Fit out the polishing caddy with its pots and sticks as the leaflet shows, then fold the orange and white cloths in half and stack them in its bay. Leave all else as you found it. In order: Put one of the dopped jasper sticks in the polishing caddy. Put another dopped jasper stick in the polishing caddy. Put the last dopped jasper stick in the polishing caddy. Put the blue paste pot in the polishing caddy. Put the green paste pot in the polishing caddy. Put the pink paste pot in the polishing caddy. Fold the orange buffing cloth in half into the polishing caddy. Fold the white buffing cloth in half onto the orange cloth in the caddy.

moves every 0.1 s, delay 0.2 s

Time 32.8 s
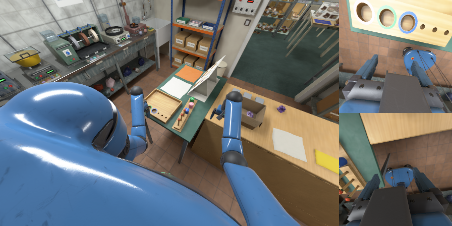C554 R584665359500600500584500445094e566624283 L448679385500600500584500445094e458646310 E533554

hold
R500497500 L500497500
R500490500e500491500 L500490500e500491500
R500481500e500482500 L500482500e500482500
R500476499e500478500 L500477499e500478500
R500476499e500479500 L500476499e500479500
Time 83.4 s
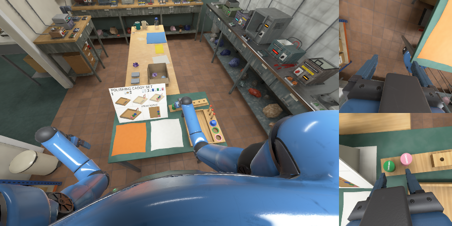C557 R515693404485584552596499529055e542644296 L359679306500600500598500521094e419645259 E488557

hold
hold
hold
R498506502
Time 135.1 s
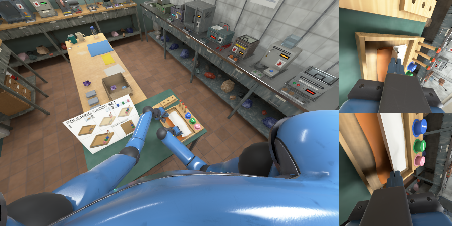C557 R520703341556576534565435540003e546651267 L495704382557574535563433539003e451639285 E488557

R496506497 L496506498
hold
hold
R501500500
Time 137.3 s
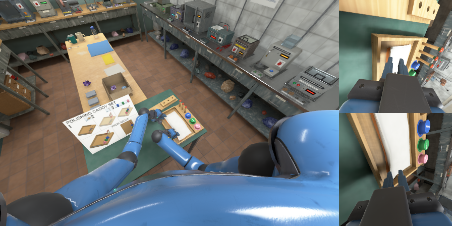C557 R513699337552579533568439541018e545651267 L488699378553578533567438541018e449642279 E488557

R487489494491500513517 L488488495494500510517
R481489492491500513500 L482488493495500508500
R475489491491500515524 L476488491496500507519
R471489490491500515500 L472489490496500506500
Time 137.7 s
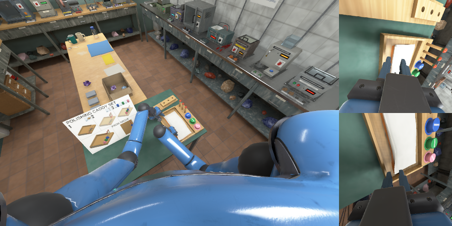C557 R507693334535591522577459548034e544651268 L482693375541588526575452546035e449642280 E488557

R469489489491500515521 L471490490496501505520
R470490490491500515500 L472490491497501504500
R474491491491500513509 L474491492497500504508
R482493494493501510500 L482494494498500503500
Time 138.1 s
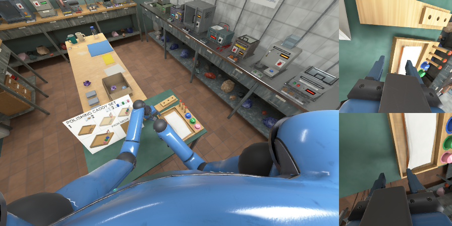C557 R493688329510599507584488552069e542650271 L469688370532592520579462548069e446642279 E488557

R489496496496500506500 L490496496499500502500
R495498498 L495498498
R499499499500500501500
hold
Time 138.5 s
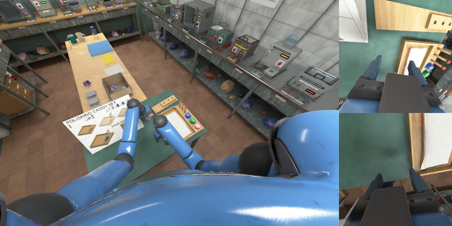C557 R487686327501600500585500553075e540650272 L463686368529594518580465549075e445643278 E488557

R500500500
hold
hold
hold
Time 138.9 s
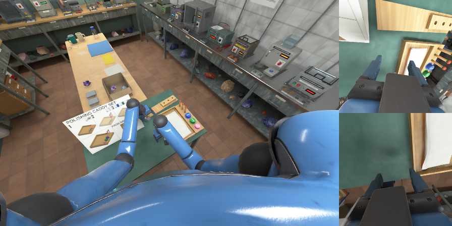C557 R487686327500600500585500552075e541650272 L463686368529594518580465549075e445643279 E488557

hold
hold
hold
hold
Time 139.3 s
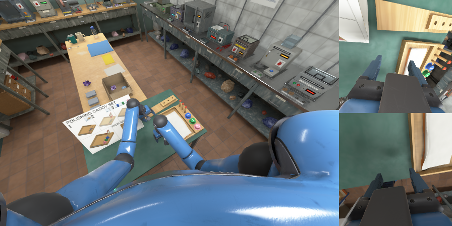C557 R487686327500600500585500553075e541650272 L463686368529594518580465549075e445643279 E488557

hold
hold
hold
hold
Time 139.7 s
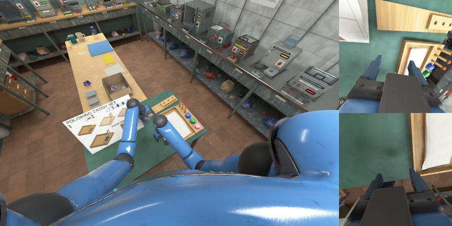C557 R487686327500600500585500553075e541650272 L463686368529594518580465549075e445643279 E488557

done
